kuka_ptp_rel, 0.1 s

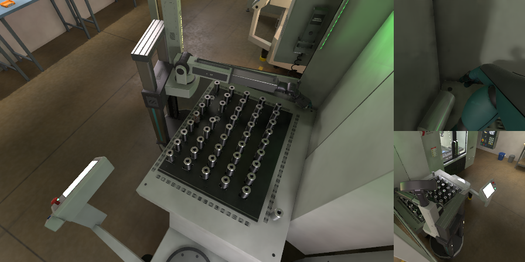R joints 4 86 290 13 -39 29, 973 7 73, 26 48 -84, 88 -47 0, 93, tips 15 -10 122, 24 104 119, 6 105 123, -8 32 78, -18 32 70. Torso joints 623. Base. Camera 407 -1179 1216, -12 55 -83, 98 22 0

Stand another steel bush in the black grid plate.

PTP_REL {A1 -0.39, A2 -0.48, A3 1.7, A4 -0.58, A5 0.63, A6 0.84}
